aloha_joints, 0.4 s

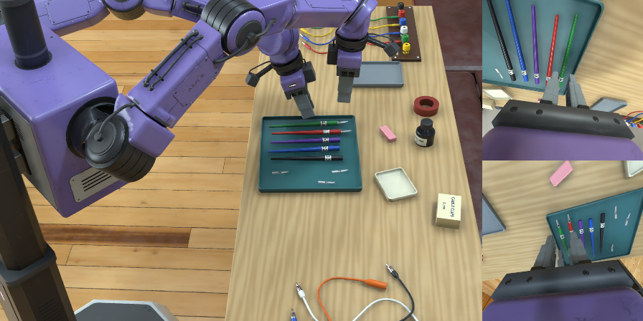R joints 126 3 4 60 21 -83 -109, 629 -245 109, -6 5 -100, -73 -68 1, 30. L joints 106 -22 53 46 -35 -65 35, 575 -182 55, 23 -20 -95, 66 75 0, 19. Torso joints 711. Camera -335 -1138 1074, 45 60 -66, 77 -64 -6
[1.855, -0.377, 0.931, 0.802, -0.614, -1.142, 0.608, 0.20, 2.202, 0.058, 0.063, 1.041, 0.373, -1.444, -1.898, 0.32, 0.711]

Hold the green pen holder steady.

[1.856, -0.376, 0.930, 0.804, -0.613, -1.141, 0.607, 0.20, 2.112, 0.056, 0.087, 0.974, 0.338, -1.406, -1.994, 0.32, 0.711]
